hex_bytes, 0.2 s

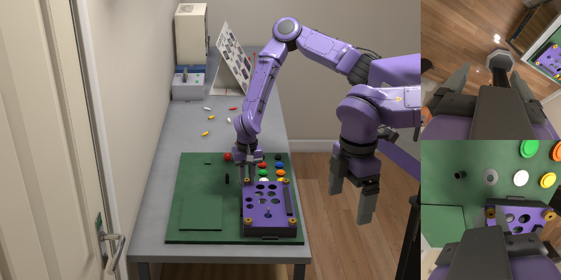R 100 907 1338, 0 100 0, 98 0 21, 22. L 267 590 779, 0 100 0, -32 0 95, 94. Base. Camera 982, -1 49 87, 100 2 0

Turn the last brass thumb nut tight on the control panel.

7FE7FC8017F87FE40CA87800800800800800800000800800800
